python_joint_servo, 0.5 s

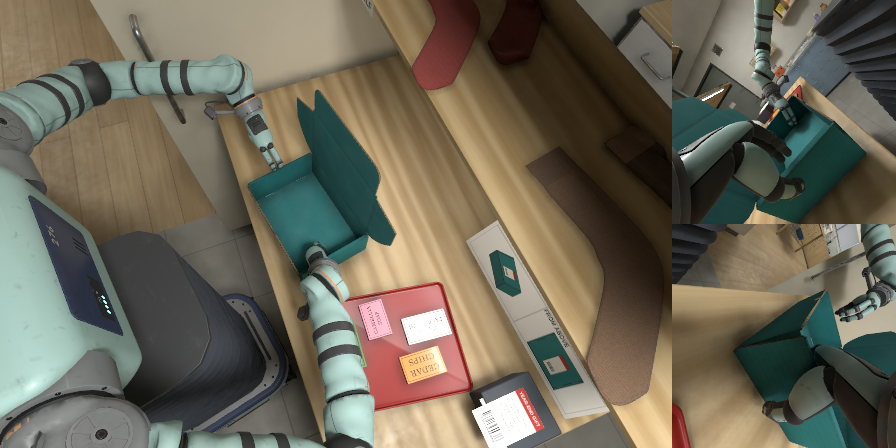R joints 51 47 -77 104 58 -40 -8, 430 -74 26, 38 -6 -92, 4 100 -5, 30, tips 13 18 104, 18 61 105, 4 60 105. L joints 30 52 -32 93 126 -75 -51, 438 191 102, 8 -26 -96, 0 96 -27, 31, tips 12 -18 104, 17 -61 105, 3 -61 106. Torso joints 348. Base. Camera 281 -315 912, 23 33 -92, 85 -53 2
right.servo_j([0.897, 0.818, -1.344, 1.813, 1.021, -0.700, -0.145])
right.gripper.move(0.030)
right.move_thumb(0.013, 0.018, 0.104)
right.move_index(0.018, 0.061, 0.105)
right.move_middle(0.004, 0.060, 0.105)
left.servo_j([0.522, 0.904, -0.566, 1.619, 2.195, -1.308, -0.895])
left.gripper.move(0.031)
left.move_thumb(0.012, -0.018, 0.104)
left.move_index(0.017, -0.061, 0.105)
left.move_middle(0.003, -0.061, 0.106)
torso.move(0.348)
base.move(0.000, 0.000, 0.000)

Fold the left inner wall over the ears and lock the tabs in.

right.servo_j([0.895, 0.818, -1.343, 1.814, 1.019, -0.700, -0.144])
right.move_index(0.018, 0.060, 0.105)
left.servo_j([0.537, 0.925, -0.564, 1.647, 2.206, -1.314, -0.861])
left.gripper.move(0.030)
left.move_thumb(0.012, -0.017, 0.104)
left.move_index(0.018, -0.061, 0.105)
left.move_middle(0.003, -0.060, 0.106)
